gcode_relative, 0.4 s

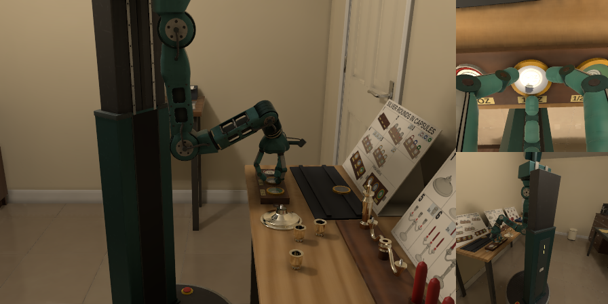R 276 239 43, 0 0 -100, 6 -100 0, 40, tips 0 -27 152, 25 14 152, -25 15 152. Base. Camera 968 -994 602, -55 77 -32, 81 58 0

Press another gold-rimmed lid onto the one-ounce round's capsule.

G91 G1 X0.0 Y0.0 Z0.0 A0.0 B0.0 C0.0 S45.9
M100 (thumb) 0.0 -13.3 2.3
M100 (index) 14.5 8.0 4.1
M100 (middle) -15.0 8.0 4.0
